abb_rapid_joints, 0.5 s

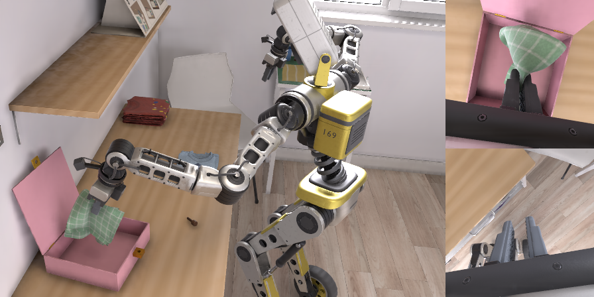R joints 124 66 -107 127 -85 83 -124, 394 -248 250, 30 2 -95, 6 -100 0, 18. L joints 134 108 -109 73 75 -86 -12, 284 723 186, 35 15 -92, 41 -91 0, 4. Torso joints 342. Base. Camera -556 1300 1002, 51 -68 -53, -78 -63 6
T_ROB_R: MoveAbsJ [123.9,66.5,-107.5,126.6,-85.4,83.3,-124.3], vmax, fine, tool0;
T_ROB_R: g_MoveTo 18.5;
T_ROB_L: MoveAbsJ [134.1,108.4,-109.2,72.6,74.9,-85.7,-11.8], vmax, fine, tool0;
T_ROB_L: g_MoveTo 3.7;
Set_torso [341.7];
Set_base [0.0,0.0,0.0];

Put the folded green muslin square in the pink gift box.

T_ROB_L: MoveAbsJ [133.6,105.3,-114.0,59.1,78.9,-80.0,-21.4], vmax, fine, tool0;
